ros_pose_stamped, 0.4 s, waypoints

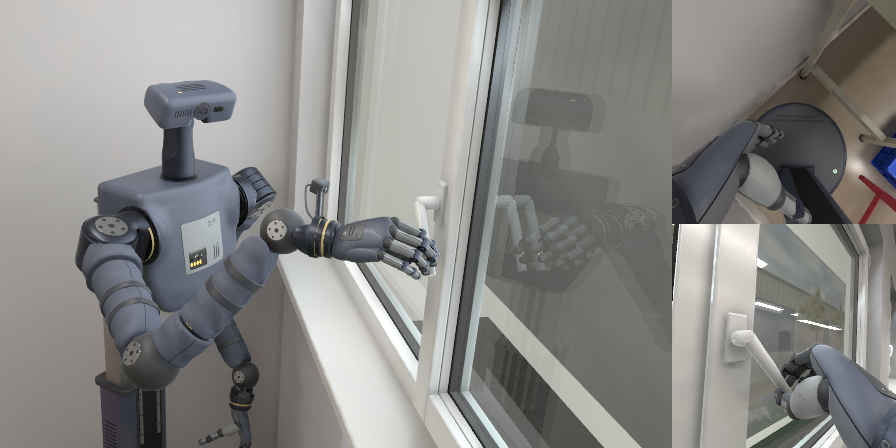R 707 -167 1515, 67 54 -51, 71 -25 66, 11, tips 16 43 122, 21 69 126, 3 68 126, -13 61 122, -28 61 109. L 87 97 690, -42 -62 -66, -68 -26 68, 96, tips 15 12 123, 21 -106 124, 4 -106 125, -13 -107 122, -28 -105 102. Camera 1135 -1166 1964, -47 81 -35, 85 53 6
right_pose: {position: {x: 0.7071, y: -0.1672, z: 1.5154}, orientation: {x: 0.617, y: 0.611, z: 0.493, w: 0.048}}
right_gripper: {position: 0.0110}
right_thumb: {thumb_x: 0.0156, thumb_y: 0.0428, thumb_z: 0.1219}
right_index: {index_x: 0.0209, index_y: 0.0692, index_z: 0.1258}
right_middle: {middle_x: 0.0034, middle_y: 0.0683, middle_z: 0.1264}
right_ring: {ring_x: -0.0128, ring_y: 0.0614, ring_z: 0.1219}
right_little: {little_x: -0.0279, little_y: 0.0606, little_z: 0.1091}
left_pose: {position: {x: 0.0867, y: 0.0967, z: 0.6903}, orientation: {x: 0.794, y: -0.448, z: -0.034, w: 0.409}}
left_gripper: {position: 0.0960}
left_thumb: {thumb_x: 0.0153, thumb_y: 0.0120, thumb_z: 0.1231}
left_index: {index_x: 0.0211, index_y: -0.1059, index_z: 0.1242}
left_middle: {middle_x: 0.0041, middle_y: -0.1063, middle_z: 0.1253}
left_ring: {ring_x: -0.0126, ring_y: -0.1069, ring_z: 0.1215}
left_little: {little_x: -0.0282, little_y: -0.1045, little_z: 0.1021}

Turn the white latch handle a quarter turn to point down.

right_pose: {position: {x: 0.6876, y: -0.1389, z: 1.4978}, orientation: {x: 0.665, y: 0.563, z: 0.481, w: -0.092}}
right_gripper: {position: 0.0000}
right_thumb: {thumb_x: 0.0161, thumb_y: 0.0510, thumb_z: 0.1186}
right_index: {index_x: 0.0203, index_y: 0.0564, index_z: 0.1227}
right_middle: {middle_x: 0.0044, middle_y: 0.0565, middle_z: 0.1226}
right_ring: {ring_x: -0.0124, ring_y: 0.0580, ring_z: 0.1209}
right_little: {little_x: -0.0278, little_y: 0.0606, little_z: 0.1091}
left_pose: {position: {x: 0.0871, y: 0.0985, z: 0.6901}, orientation: {x: 0.793, y: -0.449, z: -0.033, w: 0.410}}
